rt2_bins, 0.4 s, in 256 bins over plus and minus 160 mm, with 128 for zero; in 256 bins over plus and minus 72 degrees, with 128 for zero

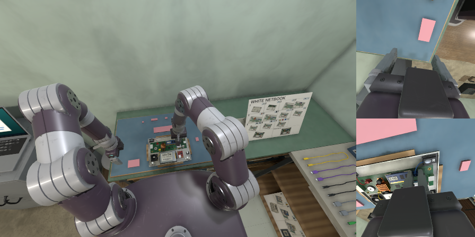R 413 -78 40, 0 0 -100, 0 -100 0, 15. L 339 264 125, 0 0 -100, -100 1 0, 94. Base. Camera 14 -11 853, 57 -9 -81, -16 -99 0

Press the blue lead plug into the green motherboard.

0 127 128 129 128 128 128 214 128 128 128 128 128 128 1 128 128 128
